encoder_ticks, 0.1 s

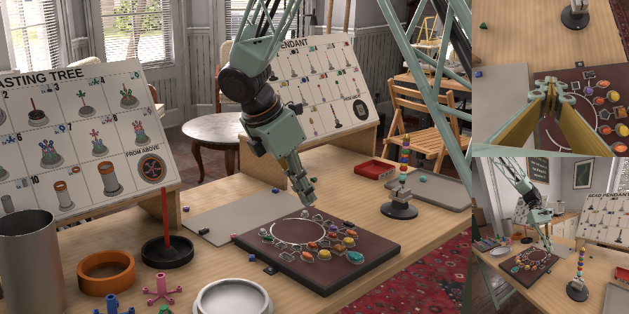R joints 15 36 104 -40 47 120, 717 -353 74, -11 -46 -88, -96 26 -1, 0. Torso joints 33. Base. Camera 7 457 559, 72 -60 -34, -65 -76 -2
2222,2454,3234,1591,2583,3411,0,33,0,0,2048

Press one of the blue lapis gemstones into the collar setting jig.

2233,2466,3175,1631,2590,3337,22,33,0,0,2048
